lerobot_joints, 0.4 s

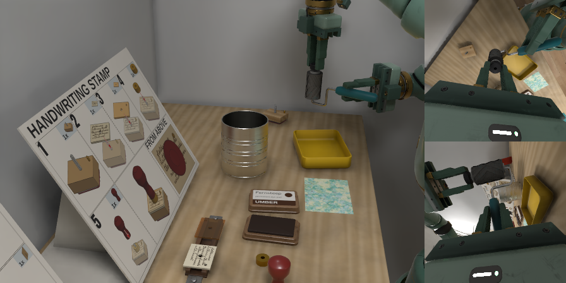R joints -24 18 -5 134 100 -41 -154, 348 -101 946, 64 77 1, 1 0 -100, 21. L joints 124 -11 -118 80 146 -77 156, 435 -98 1004, 1 0 -100, -85 53 -1, 24. Torso joints 315. Base. Camera -19 1025 1361, 50 -75 -43, -83 -55 -1
{"right_j1.pos": -24.3, "right_j2.pos": 17.9, "right_j3.pos": -5.2, "right_j4.pos": 134.2, "right_j5.pos": 99.7, "right_j6.pos": -40.6, "right_j7.pos": -154.3, "right_grip.pos": 19, "left_j1.pos": 124.4, "left_j2.pos": -10.7, "left_j3.pos": -118.1, "left_j4.pos": 80.0, "left_j5.pos": 145.9, "left_j6.pos": -77.2, "left_j7.pos": 156.1, "left_grip.pos": 22, "t1.pos": 314.7, "forward.pos": 0.0, "left.pos": 0.0, "turn_left.pos": 0.0}

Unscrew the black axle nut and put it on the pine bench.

{"right_j1.pos": -24.5, "right_j2.pos": 17.9, "right_j3.pos": -5.2, "right_j4.pos": 134.2, "right_j5.pos": 100.0, "right_j6.pos": -40.7, "right_j7.pos": -154.6, "right_grip.pos": 0, "left_j1.pos": 122.5, "left_j2.pos": -9.8, "left_j3.pos": -115.7, "left_j4.pos": 79.8, "left_j5.pos": 143.9, "left_j6.pos": -79.8, "left_j7.pos": 147.6, "left_grip.pos": 35, "t1.pos": 314.7, "forward.pos": 0.0, "left.pos": -0.1, "turn_left.pos": 0.0}
